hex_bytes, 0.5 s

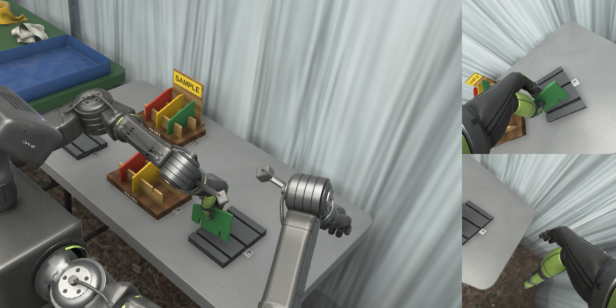R 239 702 677, 0 100 0, 66 0 75, 96, tips 15 -12 123, 21 106 124, 4 106 125, -13 107 122, -28 104 102. L 43 833 870, 2 100 3, -61 4 -79, 0, tips 15 -39 124, 23 -54 125, 7 -54 125, -10 -41 59, -21 -41 53. Base. Camera 945, 6 60 80, 99 -11 0

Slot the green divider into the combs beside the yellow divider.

80080080080080080000080080080080080080080080080080080080080080080057D7547367FD7DE376FFF8008008008008008008008008007F67EC7E87F97F97E6800800800
